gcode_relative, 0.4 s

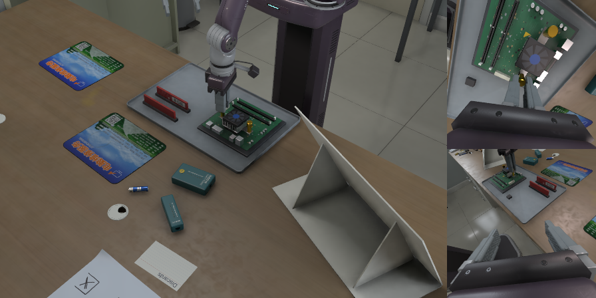R 275 -221 157, 40 70 -59, 88 -48 2, 94. L 468 166 77, 0 0 -100, 92 38 0, 14. Base. Camera 1269 980 1002, -51 -51 -69, -71 70 0

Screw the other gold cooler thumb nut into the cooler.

T2 G91 G1 X-1.1 Y0.6 Z0.0 A-0.2 B-0.2 C-50.3 S7.2
